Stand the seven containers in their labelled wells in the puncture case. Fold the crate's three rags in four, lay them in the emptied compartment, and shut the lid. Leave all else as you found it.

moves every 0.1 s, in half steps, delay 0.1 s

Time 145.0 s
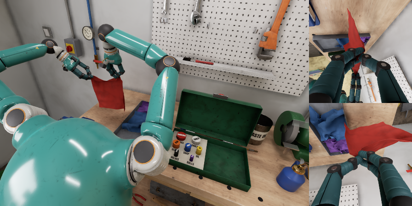C534 R453592449506594533408492538000t500497642i512503645m488505646e514559398 L411601464570570511515471594000t500500644i512499646m488496647e323575402

R488520494500476486500e490500502 L484498500504498512500
R490518494498478486500e490498500 L484496500504498512500
R492514494498480488500 L484496500504496510500
R494514496498482490500 L486498500504498510500
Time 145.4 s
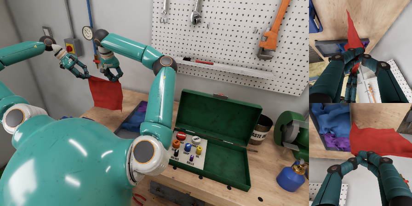C534 R451596448510594534402503520000t500497642i512503645m488505646e512559398 L407600464564576515515469594000t500500644i512499646m488496647e323574401

R494512496500484492500 L490498500504498508500
R494510496500488492500 L492498500502498506500
R496508496500490494500 L492498500502498506500
R496506498500492496500 L494498500
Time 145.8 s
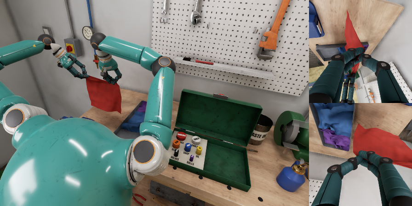C534 R449599447512593535401510508000t500497642i512503645m488505646e510560399 L404600464559579518516468593000t500500644i512499646m488496647e323575400

R500504500500494496500 L496500500
R500502500 L496500500500500502500
hold
hold
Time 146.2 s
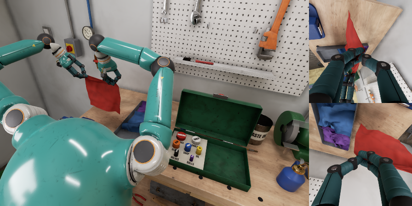C534 R449600447513593535401513504000t500497642i512503645m488505646e510560399 L403600464557580518516467593000t500500644i512499646m488496647e322575400

hold
hold
hold
hold
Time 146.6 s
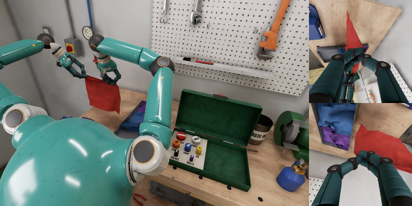C534 R449600447513593535401513504000t500497642i512504645m488505646e510560399 L403600464557580518516467593000t500500644i512499646m488496647e322575400

hold
hold
hold
hold
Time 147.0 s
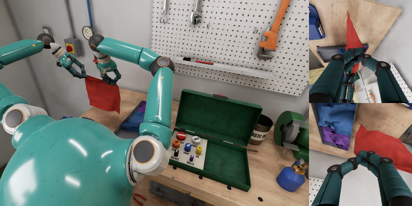C534 R449600447513593535401513504000t500497642i512504645m488505646e510560399 L403600464557580518516467593000t500500644i512499646m488496647e322575400

R500502500
R500504498498498498500 L500504500
R500508498 L500508500
R500512500498498498500 L498510500
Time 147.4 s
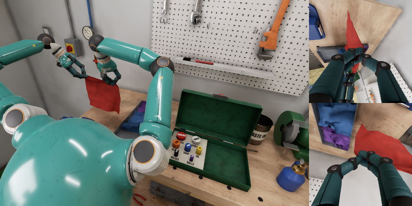C534 R449600447514593535401513503000t500497642i512504645m488505646e510560400 L403600464557580519516467593000t500500644i512499646m488496647e322575400

R500514500498498498500 L498514498
R498518498496496496500 L500518498
R498522498496494494500 L500522498
R498524498496494494500 L498524498
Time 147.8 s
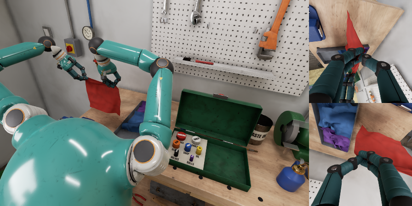C534 R448604446515593533401516500000t500497642i512504645m488505646e509562400 L403604463557580518516467593000t500500644i512499646m488496647e322576400

R500528500494494494500 L498526500
R500530504494494494500 L502528502
R502528510496496496500 L504530508
R504526512498498498500 L504526512
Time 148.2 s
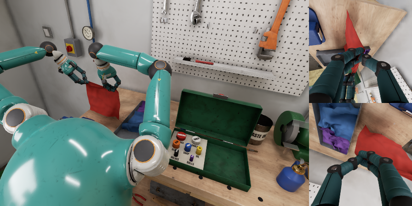C534 R448610447518594530402520496000t500497642i512504645m488505646e508565402 L404610464557580519516467593000t500500644i512499646m488496647e321577399

R506524516 L506524516
R508522520 L508522520
R510520522 L508520522
R510518522e502504502 L508518524
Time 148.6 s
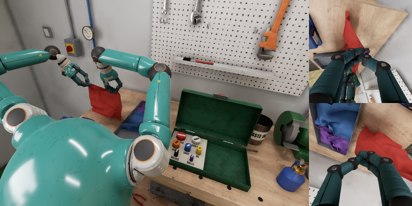C534 R450615451518594530402520495000t500497642i512504645m488505646e508568404 L405615468557580518516467593000t500500644i512499646m488496647e322576401

R508518522e498506504 L508518522
R508518522 L506518522
R508520522 L506518522
R510516522 L508518522
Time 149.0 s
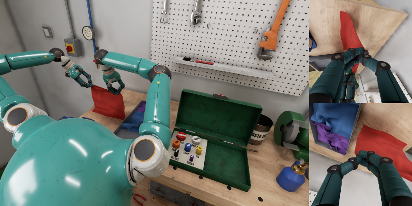C534 R452619456518594530402520495000t500497642i512504645m488505646e508571405 L407619473557580518516467593000t500500644i512499646m488496647e325575405

R510518522 L508518524
R508520524 L508518524
R508520522 L506518522
R508518522 L508520522
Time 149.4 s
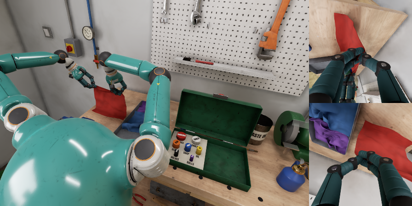C534 R454623461518594530402520495000t500497642i512504645m488505646e508574406 L409623478557580518516467593000t500500644i512499646m488496647e328574409

R508518522 L508518522
R510518522 L508518522
R510518522 L506518524
R508520522 L508518522
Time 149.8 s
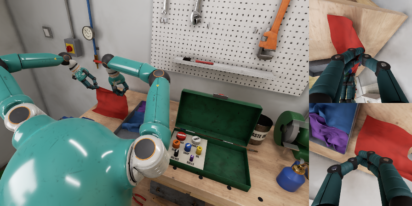C534 R456627466518594530402520495000t500497642i512504645m488505646e508577407 L411627483557580518516467593000t500500644i512499646m488496647e332574413

R508520522 L508518522
R510518522 L508520522
R508518522 L508518524
R508520524 L508518524
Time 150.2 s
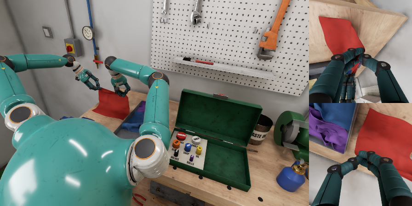C534 R458632471518594530402520495000t500497642i512504645m488505646e507580408 L413632488557580518516467593000t500500644i512499646m488496647e335574417

R508518524 L506518522
R510518522 L506518522
R510518520 L508518522
R508520522 L508518524
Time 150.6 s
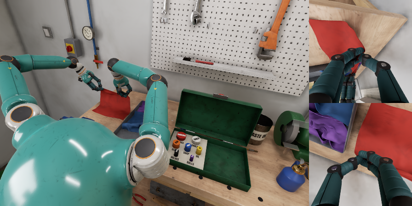C534 R459636476518594530402520495000t500497642i512504645m488505646e506583409 L415636493557580518516468593000t500500644i512499646m488496647e339575421

R508518524e488508502 L508518524
R510518522 L508518522
R508516520 L506518520
R508518518 L506518518
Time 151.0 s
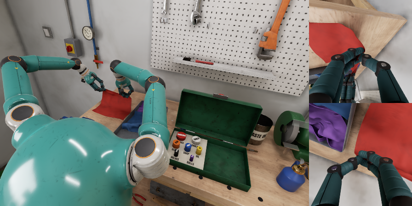C534 R461640481518594530402520495000t500497642i512504645m488505646e504586410 L417640498557580518516467593000t500500644i512499646m488496647e343577426

R508514516 L506512518
R506512514 L504510514
R504510512 L502510510
R504508508 L502506510502500502500
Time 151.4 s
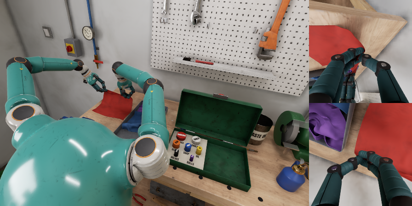C534 R463643484518594530402520495000t500497642i512504645m488505646e502588410 L418643501557580518516468593000t500500644i512499646m488496647e346579429

R504504506 L502504508
R502502504
hold
hold
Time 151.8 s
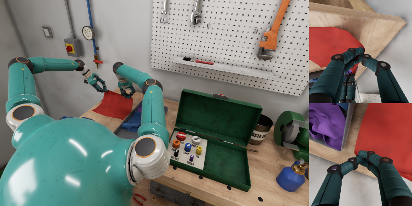C534 R463644486518594530402520495000t500497642i512504645m488505646e501590411 L418643502557580519516467593000t500500644i512499646m488496647e348579430

hold
R500500498
R500500496 L498500498
R498500494 L496500494
R498500492 L496500492
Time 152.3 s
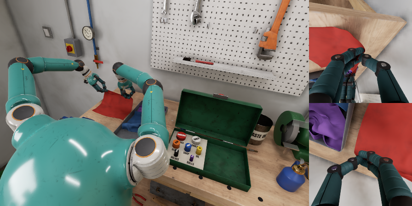C534 R463644485518594530402520495000t500497642i512504645m488505646e501589411 L418643502557580519516467593000t500500644i512499646m488496647e347579429

R496500488 L494500488
R496500486 L494500486
R494500482 L492500484
R492500478 L492500480
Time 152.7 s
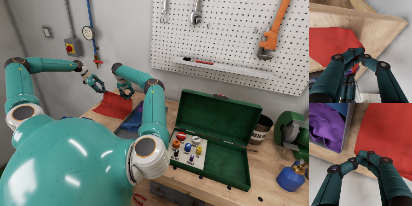C534 R462644482518594530402520495000t500497642i512504645m488505646e503589411 L417644499556580519516467593000t500500644i512499646m488496647e345579428

R492500476 L490500478
R492502476 L490502476
R492504476 L490504476
R492506476e506492500 L490506476
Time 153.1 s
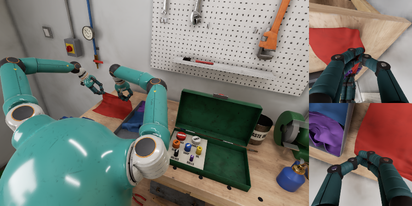C534 R460644477518594530402520495000t500497642i512504645m488505646e506588410 L415644494556580519516467593000t500500644i512499646m488496647e341578425

R492508478 L490506476
R492510478 L490508478
R490510476 L490510478
R492512478 L490512478498500500500
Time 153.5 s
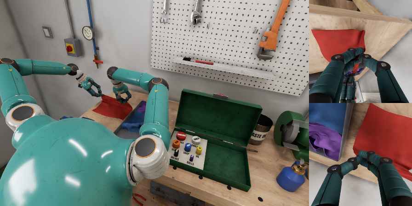C534 R458646473518594530402520495000t500497642i512504645m488505646e508587410 L413645490556580519516467593000t500500644i512499646m488496647e337578421

R492514478 L490514480
R492514478 L492514480
R494514480 L492514478
R494514480 L490514480
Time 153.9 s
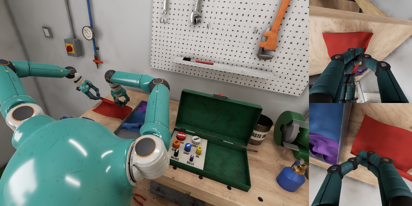C534 R456649467518594530402520495000t500497642i512504645m488505646e509588410 L411649485556580519516467593000t500500644i512499646m488496647e334579419

R494516480 L492516480
R494516480 L492514480
R492516480 L492514480
R492516480 L492516480
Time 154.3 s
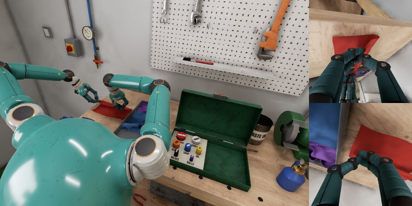C534 R454652463518594530402520495000t500497642i512504645m488505646e510589410 L409652480556581519516467593000t500500644i512499646m488496647e331580416

R494516480 L492518482e492498490
R494518482 L492518482e494498492
R494518484 L494516484
R496518486 L494518486500500500500
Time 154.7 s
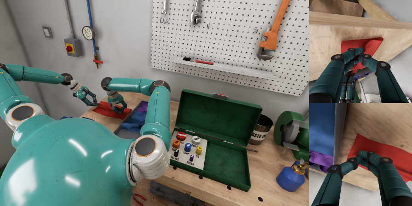C534 R453656459518594530402521495000t500497642i512504645m488505646e510590410 L408656476556581519516467593000t500500644i512499646m488496647e330580414

R496516488 L494514490
R496514490 L496512492
R498510492e498496500 L496510492
R498506494 L496508494
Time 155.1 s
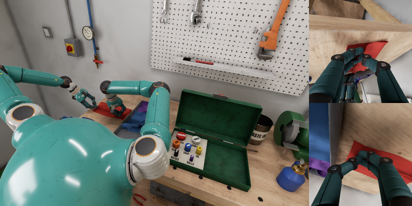C534 R452660456518594530402521495000t500497642i512504645m488505646e510592411 L407659474556580519516467593000t500500644i512499646m488496647e328581413

R498504496 L498506496
L498504498
hold
L500500500
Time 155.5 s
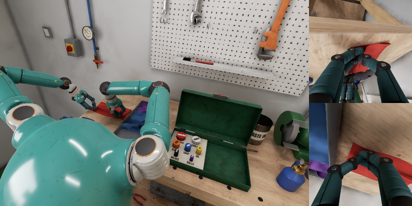C534 R452660456518594530402521495000t500497642i512504645m488505646e509591411 L406660473556580519516467593000t500500644i512499646m488496647e328581413

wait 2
R500502498 L498500498
R500502496 L498500496
R498504492 L498502494
R498504492 L496504492
R498502494
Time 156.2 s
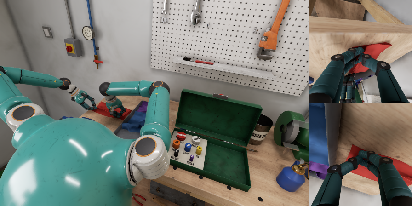C534 R451661455518594530402521495000t500497642i512504645m488505646e509592411 L406661472556580519516467593000t500500644i512499646m488496647e328581412

R498500496 L496502496
R500500496 L498500498
hold
hold
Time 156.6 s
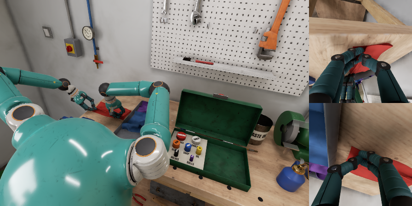C534 R451661454518594530402521495000t500497642i512504645m488505646e509592411 L406661471556580519516467593000t500500644i512499646m488496647e327582411

hold
Rt500511494i500490495m500488494 Lt500485491i500513493m500513493
Rt500500499i500500499m500498498 Lt500499497i500501497m500502497
Rt500487502i500511501m500510500 Lt500515501i500487500m500489500
Rt500483503i500515501m500514501 Lt500518502i500482501m500485500
Rt500483503i500514501m500513501 Lt500523503i500479502m500484501
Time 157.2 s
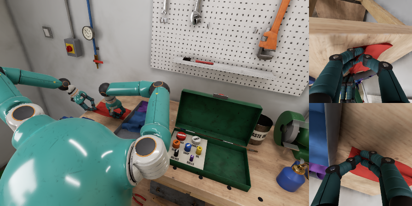C534 R451661454518594530402521495002t500491643i512509646m488509645e509592411 L406661471556581519516467593000t500503642i512497644m488491646e327582411

Rt500492502i500508501m500507501 Lt500517502i500484501
Ri500502500 Lt500506500i500488501m500497500
Lt500499500i500489502
Rt500501500
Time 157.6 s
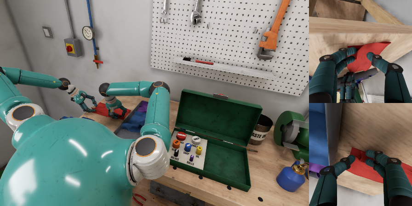C534 R451661454518594530402521495023t500479646i512519646m488519646e509592411 L406660471556580519516467593024t500522645i512482645m488480647e327581411

Li500491503m500501500
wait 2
R498498500 L498504496i500492503
R498496500 L498500496
R500490500 L496496496i500492503
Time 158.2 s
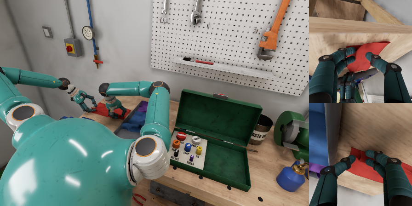C534 R451661454518594530402521495022t500480646i512519646m488519647e509592411 L405660471556581519516467593022t500520645i512480646m488481647e327581411

R500486498t500499499i500501500m500501500 L496490496t500501500i500493503m500499500
R500480496 L494484494
R500476496t500498500i500502500m500502500 L492476494t500502500i500499500
R500470496i500501500 L492470496i500504498m500499500
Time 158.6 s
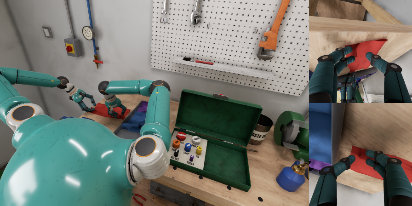C534 R451657453518594530402521495023t500479645i512520646m488520647e510590410 L404657470556581519516467593027t500521645i512473649m488480647e325581409

R502466496500498500500i500501500 L494468500500498500500i500505498m500499500
R506468496498496498500m500501500 L498474502496490500500
R508476494498492498500 L502482504490482500500
R510480496498488498500 L502486506488476502500
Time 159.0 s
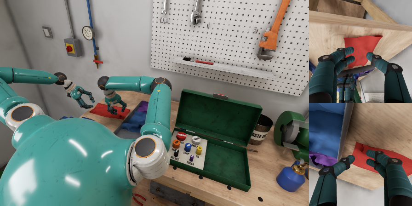C534 R452651452518594530403521493026t500478646i512521646m488521647e511586409 L403651470555581520511469594026t500522645i512478647m488479647e323581406

R512480498498488498500t500499500i500501500m500501500 L504490506488472502500t500501500m500499500
R512482498498488498500 L504492504488472502500
R512482496498488498500t500499500i500501500 L504492506486472502500t500501500m500499500
R512482496498488498500t500499500 L506490508486472502500m500499500
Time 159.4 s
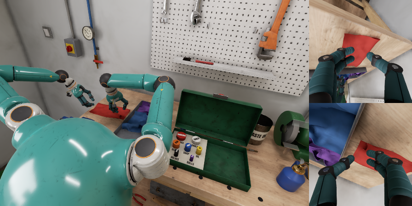C534 R454646451517594530404522483027t500477646i512522647m488522647e514584408 L403649471549584523491479597027t500523645i512478647m488478647e324580407

R514482498498486498500i500501500m500501500 L506490508488472502500t500501500i500499500
R514482496498486496500 L506492508488472502500e516482512
R514482496498488496500t500499500i500501500 L506494508486472502500m500499500e518480514
R514482498498488498500 L506492510488470502500e516488514
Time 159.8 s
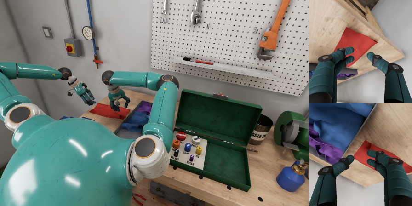C534 R457642450516594530407524473029t500477646i512522647m488523647e518582407 L405647473543587524471488595029t500524645i512477647m488478647e327577409

R512484498498488498500e516486492 L506492510488470502500t500501500
R514482496498488498500 L506492510486472502500
R514480496498488498500 L506492510486472502500
R514484496496488498500 L506492508488472502500
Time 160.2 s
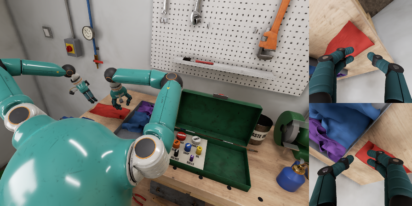C534 R460638450514594530410525464030t500476646i512523647m488523647e521579406 L406646475536590524451497587030t500524645i512477647m488477647e331574412

R514482498496486498500t500499500i500501500m500501500 L506492510488472502500i500499500m500499500
R514482498498486498500 L506492510486472502500
R514482496498488496500i500501500m500501500 L506492510486472502500t500501500i500499500
R512482496498488496500m500501500 L508492510488472502500
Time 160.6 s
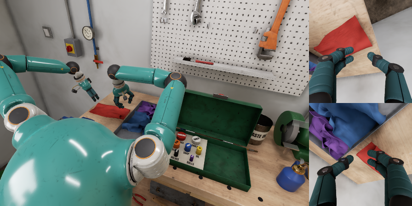C534 R463634449513595530415526455031t500475646i512524647m488523647e525577404 L407644477530593522433504574031t500525645i512476647m488476647e335572416

R512482498498488498500t500499500i500501500m500501500 L506492510488472504500i500499500m500499500
R514484498498488498500 L506492508488474502500
R512484496498488498500 L506494508490476502500
R510486498498490498500 L504496508490478502500
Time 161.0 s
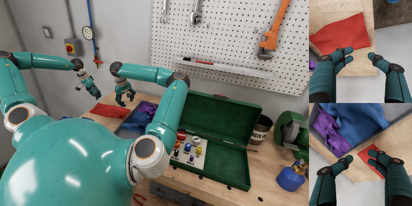C534 R466630448512595529420526447033t500474646i512524647m488524647e528576402 L408642479524595518419509558033t500525646i512476647m488476647e340569419

R508488498500492498500 L504494508492480502500
R506492498500494498500 L502496506494486502500
R506494498 L502496504496490500500
R504494500498498500500 L502498502496492500500
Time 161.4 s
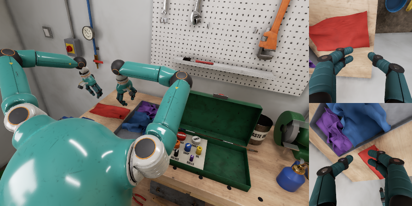C534 R467628448511595529423527442033t500474646i512525647m488524647e530575401 L409641480520597516412511546033t500525646i512475647m488475647e344568422

R502496500
hold
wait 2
L500502500
L500506498498498502500
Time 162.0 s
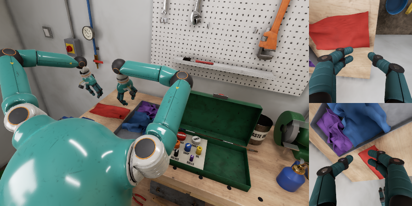C534 R468627448511595529424527441033t500474646i512525647m488524647e530575401 L409641481520597515411512544033t500525646i512475647m488475647e345568422

L500512496496498506500
L500516496494500508500i500501500m500501500
L502520494494500510500e524492512
L502526490492500514500t500499500
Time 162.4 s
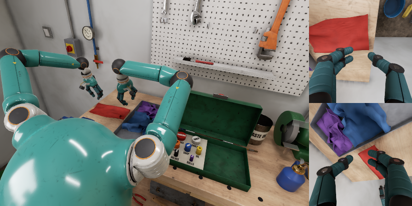C534 R468627448511595529424527441033t500474646i512525647m488524647e530575401 L409644480515598512410509543033t500525646i512476647m488476647e347567424

L502528488490500516500
L502532490490500516500i500501500m500501500
L502534490490500516500t500499500
L502536490490500514500e524520524
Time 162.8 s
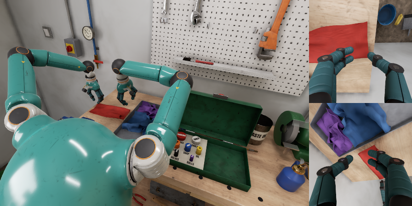C534 R468627448511595529424527441033t500474646i512525647m488524647e530575401 L410651477503600505410501543031t500525645i512477647m488477647e354567428

L502532494494500508500e512522518
L500530498
L500524498
L500520498
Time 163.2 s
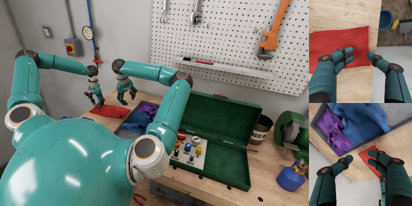C534 R468627448511595529424527441033t500474646i512525647m488524647e530575401 L410657476498600501409498542030t500524645i512477647m488477647e358570431

L500512500
L500508500
hold
hold
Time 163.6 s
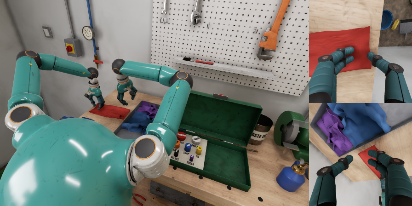C534 R468627448511595529424527441033t500474646i512525647m488524647e530575401 L410660476498600501410498543030t500524645i512477647m488477647e358571432

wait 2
L500502500
L500506500
L500508500
L500508500
L500508500
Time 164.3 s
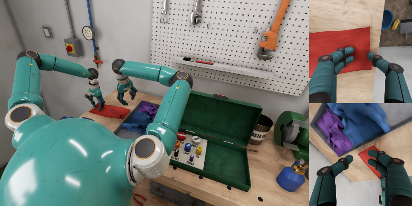C534 R468627448511595529424527441033t500474646i512525647m488524647e530575401 L410661476498600501410498543030t500524645i512477647m488477647e358572432

L500508500
L500508500
L500500500
hold
